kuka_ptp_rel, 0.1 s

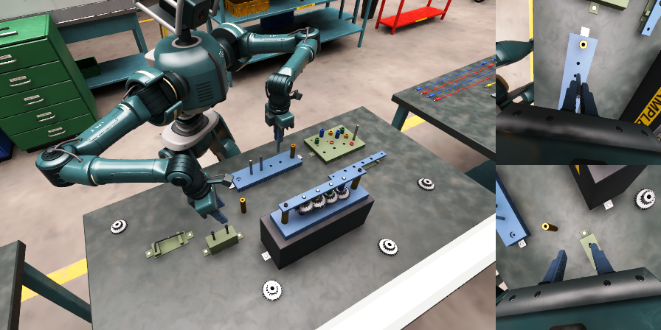R joints 119 90 -120 121 -85 70 -15, 389 -353 129, 24 23 -94, 71 -71 0, 46. L joints 98 13 -92 99 -82 90 -35, 394 -14 158, 0 2 -100, 86 -52 -1, 9. Torso joints 414. Base. Camera 722 -667 779, -41 56 -72, 84 54 -6

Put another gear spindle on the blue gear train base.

L: PTP_REL {A1 -0.99, A2 -1.06, A3 -0.95, A4 0.29, A5 -1.39, A6 -1.10, A7 1.38}
L: GRIP(0.0)
